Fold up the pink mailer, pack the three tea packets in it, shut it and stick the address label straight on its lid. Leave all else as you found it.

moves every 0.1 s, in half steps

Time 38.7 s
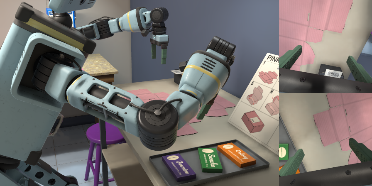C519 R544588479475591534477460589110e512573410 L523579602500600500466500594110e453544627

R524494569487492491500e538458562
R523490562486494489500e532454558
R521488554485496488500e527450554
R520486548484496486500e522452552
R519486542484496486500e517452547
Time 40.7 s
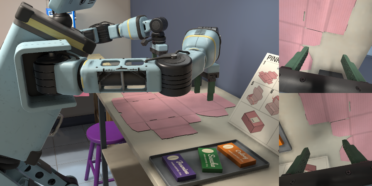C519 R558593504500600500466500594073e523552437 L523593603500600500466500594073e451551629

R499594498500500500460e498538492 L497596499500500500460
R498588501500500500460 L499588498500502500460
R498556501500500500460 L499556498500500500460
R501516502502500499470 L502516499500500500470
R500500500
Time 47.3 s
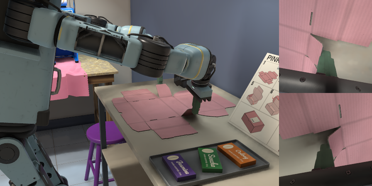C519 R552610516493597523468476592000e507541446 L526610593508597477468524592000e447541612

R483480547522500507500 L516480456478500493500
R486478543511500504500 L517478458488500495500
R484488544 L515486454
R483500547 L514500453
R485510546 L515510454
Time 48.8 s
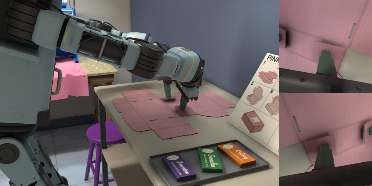C519 R545614537489594532469466589000e504545460 L534614572511594468469534589000e453544602

R519408436492500497500 L477406561510500502500e477442565
R510426427485500496500 L464426561513500504500e473452556
R492454428482500496500 L448454553517500507500e466466553
R470482428481500494500 L432482539520500508500e460478554
R446502420477500494500 L407502529522500509500e449484559
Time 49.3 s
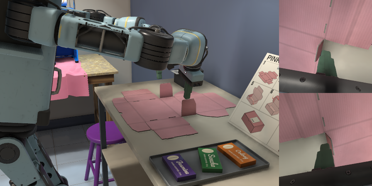C519 R544598518494598520468479592000e509535441 L522597587507598481468520593000e444533618

R428506411473500491500 L387508526525500510500
R415516411476500492500e493486425 L379516519522500509500
R409524418479500495500e490492431 L379522510518500509500
R404530430e484506437 L381530495512500505500
R400536443e478514439 L386536484
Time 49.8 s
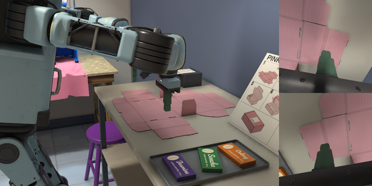C519 R522602496501600501467499594000e506533421 L490602590501600500467500594000e427531632

R408540455 L400540479
R424546465 L419544483
R453558479 L453556488
R481562494 L483562493
R496546500 L497548495
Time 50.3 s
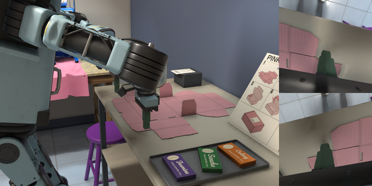C519 R505616488501600501467499595000e502540414 L473616586501600500467500594000e417537635

R499526503 L501526497
R499514503 L499514498
R499514503 L499514498
hold
L502508499
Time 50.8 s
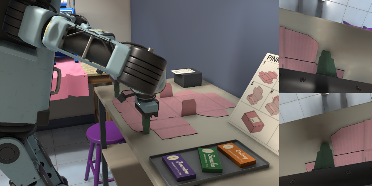C519 R505620488501600501467500594000e501542415 L473620586501600500467500594000e418539634

hold
hold
R496504506 L504504491
R495500512 L507502483500502500500e517498494
R491500518 L511500477
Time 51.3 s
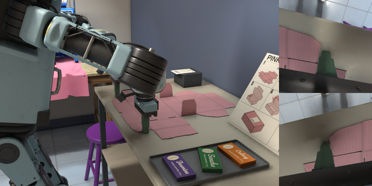C519 R504620490500600500467500594000e502542416 L473620584500600501468499595000e419539634

R493500517 L508500480
R496496511 L504496489
R496488511e505490506 L504490489
R496472513503500501500 L504472487
R494458519 L506458481
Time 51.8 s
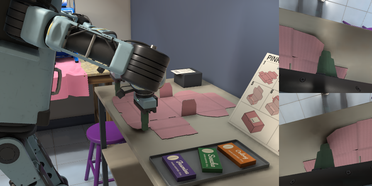C519 R504616491501600499468501595000e503541417 L474616583500600502468498595000e421538633

R491450527 L511450472
R490454530 L511454470
R498480505 L504480494
R508514476 L492514524
R511544470 L489544530
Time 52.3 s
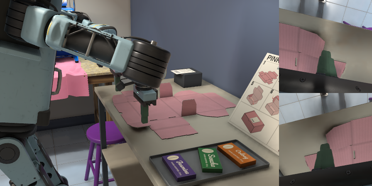C519 R504612491500600500468500595000e503538416 L474611583500600501468500595000e421536634

R506556481 L493556517
R499542503 L500542496e507514492
R493512522503500501500 L508512480497500499500
R491484527513500504500e501492497 L511484474484500495500
R489468530530500510500e494488471 L508468467470500490500
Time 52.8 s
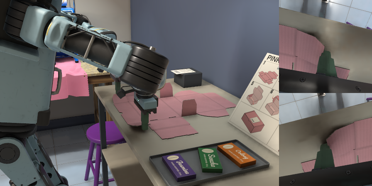C519 R504616492498600507468493595000e502541415 L475616581503600494468507594000e420538634

R483462542538498512500 L511464456464500487500
R481466550538498512500 L514470448462500488500
R480474553530498511500 L517476444469500491500
R487476545520500508500 L518478455478500493500
R486478543513500503500 L516480456
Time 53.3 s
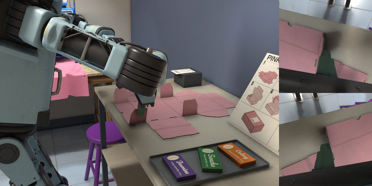C519 R500608504489594532470466589000e500541410 L478608570511594468470533589000e415538636

R484490544 L514488457496500497500
R485500546 L515498454
R485508546 L515510454e538510478
R486518543 L514522457
R488528538e505516540 L513528464
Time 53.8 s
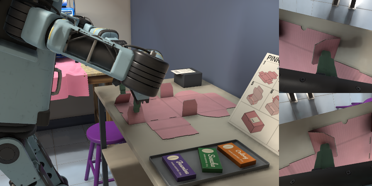C519 R495610516489594533469465589000e503545421 L482610558511594468470534589000e424541631

R489534530 L510532470
R491536522 L508534476
R493530513 L504530485
R498520505 L503522492
R499510503
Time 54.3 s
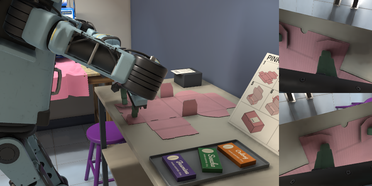C519 R494617520490594533469465589000e502549427 L484617553512594468470534589000e428546627

R501498497 L499496503
R507456478498500501500 L500460518502506499500
R516416456496498500500 L504420534505514497500
R520408443491490496500e511434456 L516412537508528494500
R518428442487478491500 L528428528512540492500
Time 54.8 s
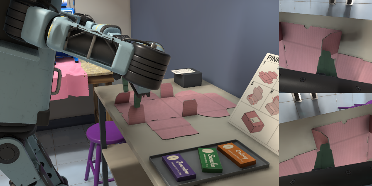C519 R497601511490595528464470588000e504540420 L486602559510595471485531594000e427539630

R511454461487462488500 L534452514513544491500
R505476479490450489500 L531472500512542492510e533474486
R498490492493446490500 L529490487509544491506e535484480
R498492496493444490516 L530500476505546488503e535494476
R497496499493444490500 L528510468505548488500
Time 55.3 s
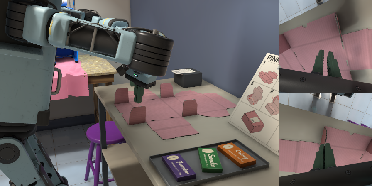C519 R498596506490598516424482563009e506533421 L494597557508596475528522593011e435533626

R499496503495446491532 L530514462504548487508
R498500501495446491500 L529518460504550487500
R496500502495446489521 L528518459504550487507
R497500504495446489500 L528518459504550487500
R497500504495444491520e507486523 L529518460503550487507
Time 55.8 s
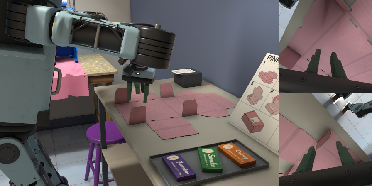C519 R497596507493600507402492517058e508531427 L502602546508597475570512570031e445536616

R497500504495444491500 L529518460503548487500
R499498503495446491520 L529516460504548487508
R497500504495446491500 L529516460504550487500
R497500504495450491500 L528516461504546489500e528500459
R499500503497468495500 L515512477503528492500
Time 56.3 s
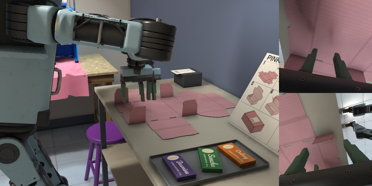C519 R496595508499600500405499469085e510528433 L510606535508596475594501534040e453538605

L505502493
hold
L500498500500500500500
R500500500
hold
R500504500 L500508500
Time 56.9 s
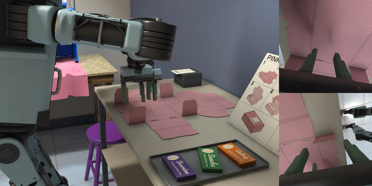C519 R496595508499600500405499467085e510527433 L510606535509597475595500532040e454537604

R506530499 L504540498
R511556499499502498500 L504570496
R511570499e496530509 L503562496
R507566501 L502534499500500500500
R501540502 L500520500
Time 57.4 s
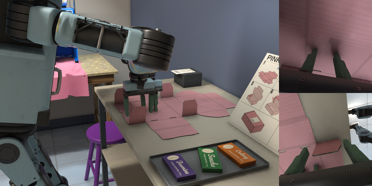C519 R499610508500600500405500468085e509534435 L511618534508596475595500532040e454544600

R500514500 L499520498
R510500502 L497522499
R518500504
R520490508 L497522499
R519480506
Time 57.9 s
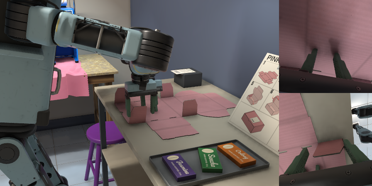C519 R500610509499600500405499468085e509535435 L511618534509596475595500532040e454544600

R527472509
R537468511
R547468514
R553474516
R559480519
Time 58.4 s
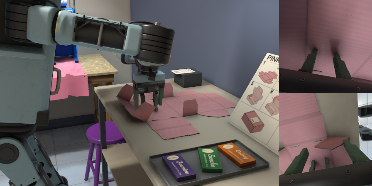C519 R509602512498600500405498468086e509531437 L511618534509596475595499532040e454544600

R561490518
R560500517
R556508517e501496520
R547516514e501498520
R541520511
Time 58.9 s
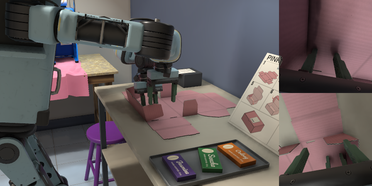C519 R522601516498600500405498468085e510529442 L511618534509596475595500532040e454544600

R530522507
R522522504 L497514499
R512518501 L497476499
L496428497e505458520
R501512497 L499394498e507440523
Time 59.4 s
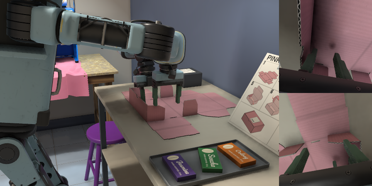C519 R525603518498600500405498469085e510530444 L511608534509596475595500532040e454540602

L496402500e503446519
L492434497
R501514497 L486464494
L472486489
L464496487
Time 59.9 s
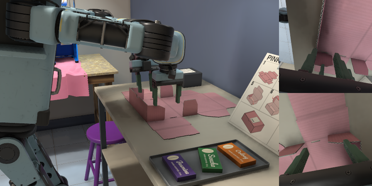C519 R525603518498600500405498469085e510530444 L506595532508597475595500532040e454532606

L468506489
L478518493
L491542496
L500566500
L512588505e498540483
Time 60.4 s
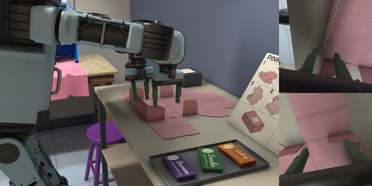C519 R525603518498600500405498469085e510530444 L502606531508597475595500532040e453537606

L522596507e500544478
L516570505
R501510497 L505538502
R504490498 L502520499
R507468501 L500522500
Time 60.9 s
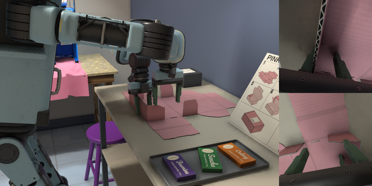C519 R526601517499600500405499469085e510530444 L505618532509596475595500532040e452544603

R518464504 L500522500
R531478509
R562492520
R590498531
R591504530
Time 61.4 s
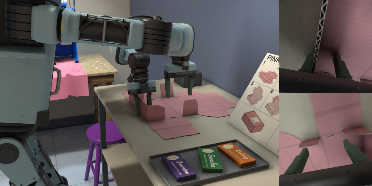C519 R540596522499600500405499468085e510528451 L505618532510596476595498532040e452544603

R578508526499500498500
R554518518
R531532509
R515560504e489524523
R507578501e487534522
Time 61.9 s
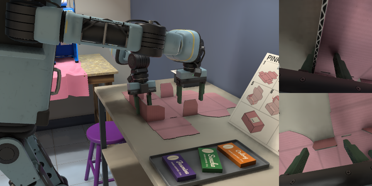C519 R550606525499600500405499468085e507532464 L505618532510597476595498532040e452544603

R502556499
R503518501
hold
hold
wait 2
R504504500
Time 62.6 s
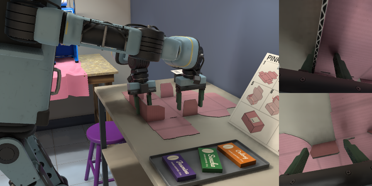C519 R550610525500600500405500468085e505536466 L505618532510596476595498532040e452544603

R507504501
hold
R503502501
hold
hold
R495502498500498500503
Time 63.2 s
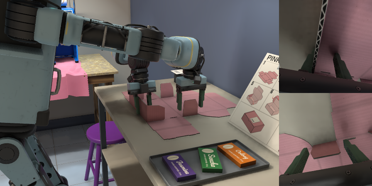C519 R550611525500600500405500468085e505536467 L505618532510596476595498532040e452544603

R487502496
R487494496501498502500
R487484496
R478476493
R470474490
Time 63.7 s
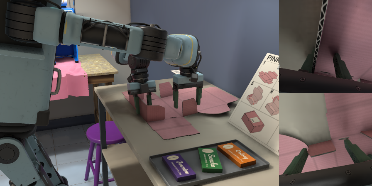C519 R546607524501600501406501467089e507534460 L505618532510596476595498532040e452544603

R461474486496500506500
R453478483496500511500
R446486482496500513500e506488472
R445494481496500513500e503490476
R447502480494500514500e503500479
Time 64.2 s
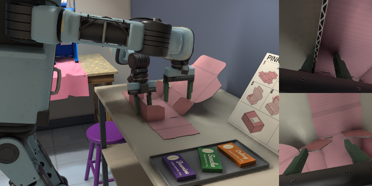C519 R535600521496600499406496467089e509529451 L505618532510596476595498532040e452544603

R450510481494500514500e503508483
R456518484e501510484
R464526487
R478530491503498496500
R490534494504498487500
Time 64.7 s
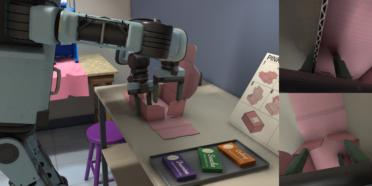C519 R525600517496600499406496467087e510529445 L505618532510596476595498532040e452544603

R498536496503500492500
R503536496498500501493 L499514503
L489472510
R504532496496500506486 L480422522
L485388528e490434547
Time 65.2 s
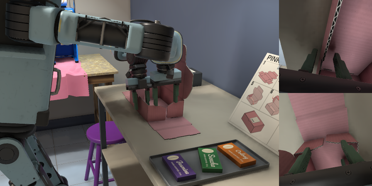C519 R525602517501600501406502467072e510530443 L502611534509597476595499532040e451540607

R503528496497500504492 L489390532499496503500
L492420542500486504500
L493452557501476506496
L491480574504462507500
L492498589505450509493
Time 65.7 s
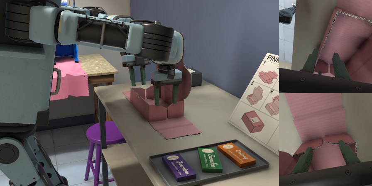C519 R525603517499600500406499467064e510530444 L499592548510597478587502549036e444529619

L488506596505446511500e454488546
L488506596504446512494e452488542
L488506596505446509500e453490540
L488508596505444509495
L488508596505444511500
